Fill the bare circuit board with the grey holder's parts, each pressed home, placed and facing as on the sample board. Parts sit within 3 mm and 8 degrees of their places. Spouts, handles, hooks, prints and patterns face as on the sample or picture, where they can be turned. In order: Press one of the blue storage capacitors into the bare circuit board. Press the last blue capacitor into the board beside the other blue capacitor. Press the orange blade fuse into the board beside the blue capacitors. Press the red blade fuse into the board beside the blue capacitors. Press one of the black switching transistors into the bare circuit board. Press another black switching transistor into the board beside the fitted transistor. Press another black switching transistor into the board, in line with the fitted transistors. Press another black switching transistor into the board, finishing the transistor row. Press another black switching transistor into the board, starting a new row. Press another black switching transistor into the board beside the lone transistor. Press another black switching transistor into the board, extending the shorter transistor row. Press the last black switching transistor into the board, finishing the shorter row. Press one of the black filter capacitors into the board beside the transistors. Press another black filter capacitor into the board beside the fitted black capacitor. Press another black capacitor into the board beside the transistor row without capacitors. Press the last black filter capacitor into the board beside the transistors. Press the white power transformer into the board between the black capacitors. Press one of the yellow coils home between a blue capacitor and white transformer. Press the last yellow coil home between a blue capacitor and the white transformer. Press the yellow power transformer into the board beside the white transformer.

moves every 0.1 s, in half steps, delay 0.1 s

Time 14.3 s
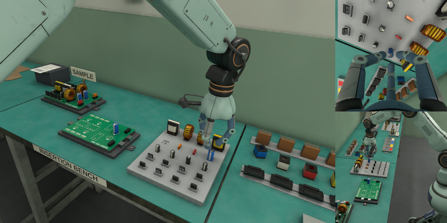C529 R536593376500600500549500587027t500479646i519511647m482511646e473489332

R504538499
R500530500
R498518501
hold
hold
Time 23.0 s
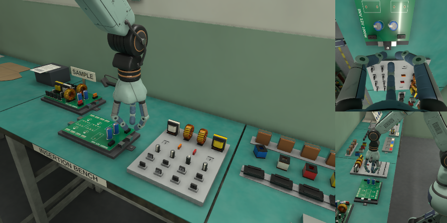C529 R481591391501600503589498546022t500481647i516509647m484509646e446473331

R610512489497576500500
R607524488497574500500
R591540491498570501500
R572552492498564501500
R548548496499548498500
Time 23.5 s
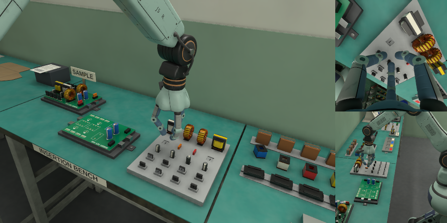C529 R509596388499600501597501477022t500481647i516509647m484510646e461482336

R529536498499530498500
R512524499499514498500
R503514500
R498508501
hold
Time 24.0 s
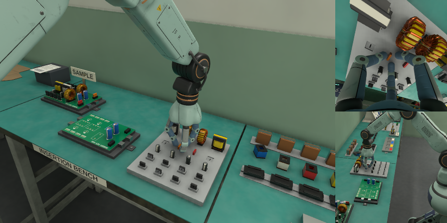C529 R517605387500600500588500453022t500481647i516509647m484510646e468489339

hold
Rt500505500i496497500m504497500
hold
Rt500505500i496497500
Rt500505500i495497500m504497500
Rt500505500m504498500
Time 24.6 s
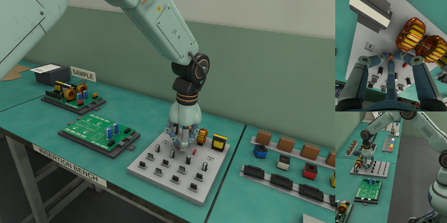C529 R517605387500600500588500453014t500486647i514508647m487507646e467489339

Rt500500499i495497500m504498500
Rt500499499i494496499m500500499
Ri494496499
Ri493495499m499500500
Ri497497498m500499500
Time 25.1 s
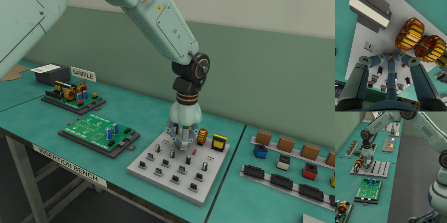C529 R517605388500600500588500453009t500486647i510507648m490507646e467489339

Rt500504498i493495495m505497497
Rt500508496i490492492m510494494
Rt500510495i490493493m511493493
hold
hold
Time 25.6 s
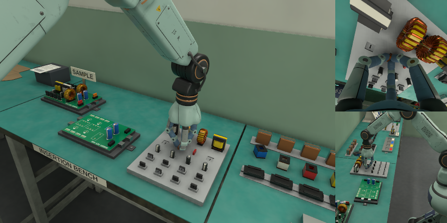C529 R516605387500600500589500454003t500487646i505504645m493505644e467489339

Ri492494495
hold
hold
R500488500
R497474500
R490450503
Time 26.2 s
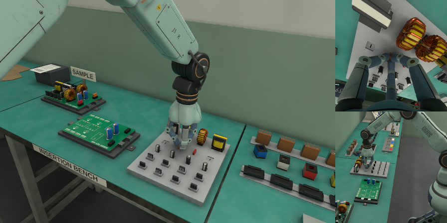C529 R516603387500600500589500454003t500488646i505504645m493505644e467489339

R476432508500502500500
R455438517
R433458524500502500500
R413480531499500498500t500509496i493494496m509494495
R401494535499498498500
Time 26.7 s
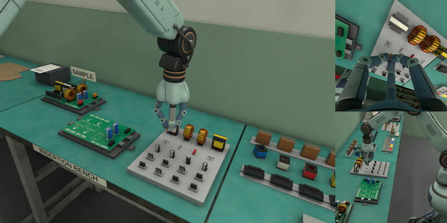C529 R504590391500600500588500452002t500488646i505504645m493505644e459481335

R397500536498496501500
R398502535498494501500
R412510530500498500500
R431522522
R454530515501502502500i493494496m509493494
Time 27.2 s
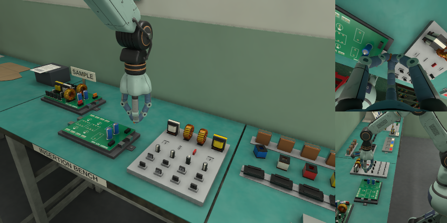C529 R478591400502600499589498455002t500488646i505504646m493505645e447477337

R473530511
R488522504
R497514502
R500508500
R500504500
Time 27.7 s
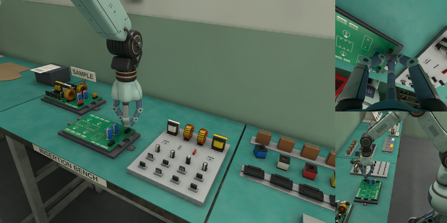C529 R473597402501600499589499454002t500488646i506504646m493504645e446479341

hold
hold
R500504500500504500500i494495496m509492493
hold
R500504500500502500500
R500504500500502500500
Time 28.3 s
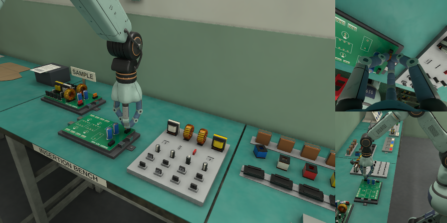C529 R473598402501600499588499452002t500487646i506504646m493504644e446479341

R500506500i490493493m508495495
R501506502
R500506500
hold
hold
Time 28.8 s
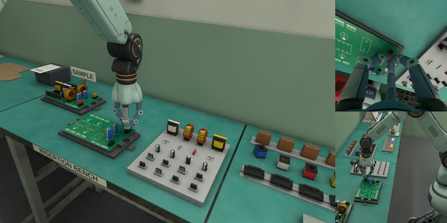C529 R473599402501600499588499452002t500488646i505504646m493504644e447480342

R500508500t500513494i486491490m513492492
R502514499t500524485i473483475m526485478
R500518497t500535472i462477454m537479458
R499520498t500536471i461477452m537478456
R499522498
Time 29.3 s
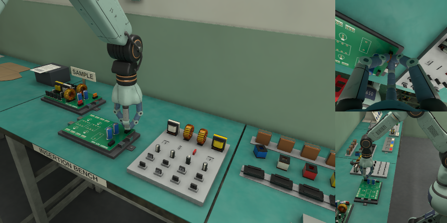C529 R473600402501600500588499452000t500490645i504504645m495504643e447480342

R500524497
hold
hold
hold
R500510497
R500504497
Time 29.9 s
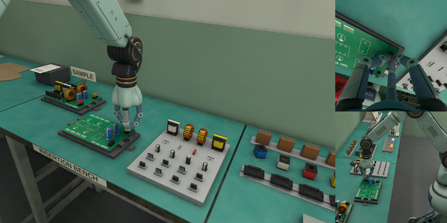C529 R473601402501600500588499452000t500490644i504504645m495505643e447481343

R500502497
R500500497
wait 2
Rt500519488i476485480m522486482
Rt500501500i499500500m501500500
Rt500498500i501501500m499501500
Rt500497500i503502500m497502500
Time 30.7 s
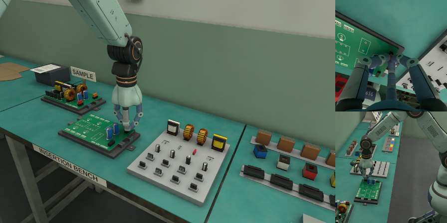C529 R473600402501600500588499452001t500489645i505504645m494505644e447481342

R500504500t500495500i507504500m495502501
Rt500493500i508503500m493502501
Rt500494501i507503501m493502502
R500498500t500498501i505501501
R500486500i503501501m497502501
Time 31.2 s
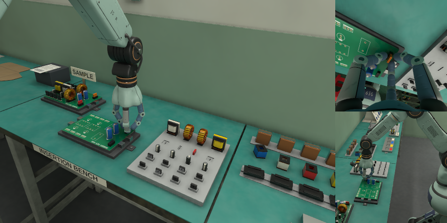C529 R473601402501600499588499452018t500481645i513509646m487508645e447481343

R502474499m498501501
R509466495
R524466492500498500500
R547478482
R569492475500498500500
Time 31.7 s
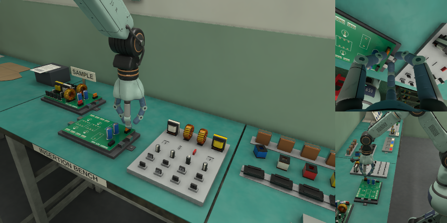C529 R476594401501600499588499452022t500481646i516509647m484509647e447478339

R586500467500500500500
R599502462500502500500
R605500460500504500500
R604500461500504500500
R605500460
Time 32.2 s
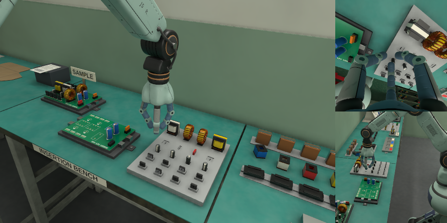C529 R499593392500600500587500452022t500481646i516509647m484509647e456480337

R601504460
R586518467500498500500
R569534475500494500500
R547546482
R527546489500496497500
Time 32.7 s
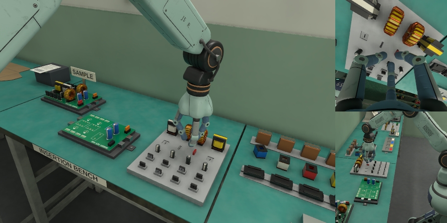C529 R524597383499600500588501452022t500481646i516509647m484509647e469488335

R512536496
R502522499
R500510500
hold
hold
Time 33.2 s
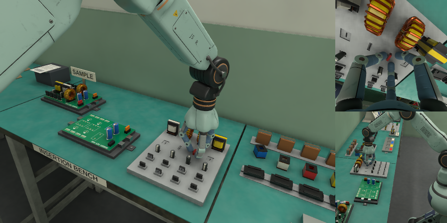C529 R528605382500600500589500454021t500481646i516509646m484509646e473492337

Rt500504500i496498500m504498500
hold
Rt500504500i496498500m504498500
R497502500t500504500i496498500m504498500
Rt500504500i496498500m504498500
Rt500504500i496497500m504497500
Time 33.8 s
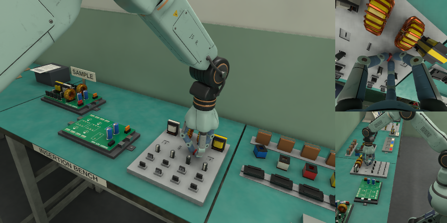C529 R528605381501600500589499454012t500486646i512507647m488507647e473492337

Rt500499500i496497500m505497500
Ri495496500m505496500
Ri500499499m506496499
Ri501500499m506495499
Rt500505498i495497497m506495496
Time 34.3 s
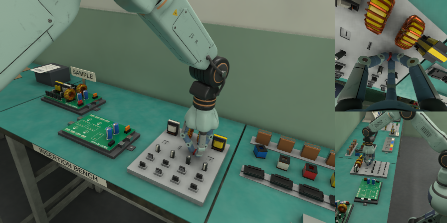C529 R528604381501600500589499454007t500485647i507505647m491506648e473492337

Rt500508497i490494495m510493493
Rt500511495i487492492m513491490
Rm511493492
R500502500
Rt500509496
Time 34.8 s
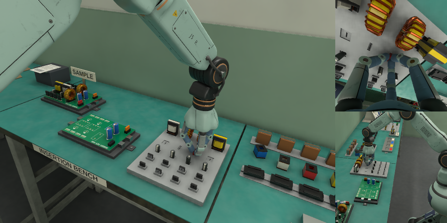C529 R528605382500600500589500454002t500487646i506504645m494504646e473492337

hold
hold
R500490500
R498474501
R488448501500502500500
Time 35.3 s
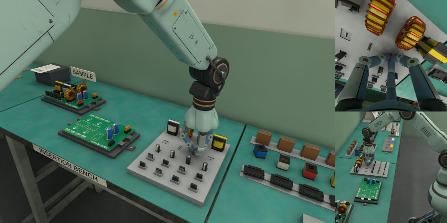C529 R528604381500600500589500454002t500487646i506504645m494504646e473491337

R473430501500504500500
R446438501500504500500
R421458505500506500500
R398480505
R384494506498500501500
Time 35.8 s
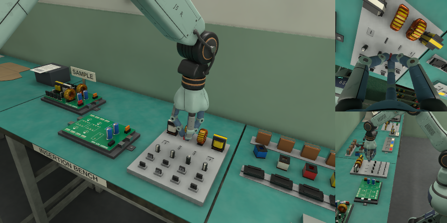C529 R517590382501600500587499451002t500487646i506504645m494504646e463481332

R378500505498496501500
R376500507
R376500507500496500500
R381502506500494500500
R398510505
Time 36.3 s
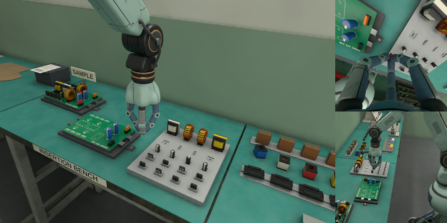C529 R484589383502600500588498453002t500487646i506504645m494504646e446471328

R421520502
R447528503
R468530502
R486524501
R497514500
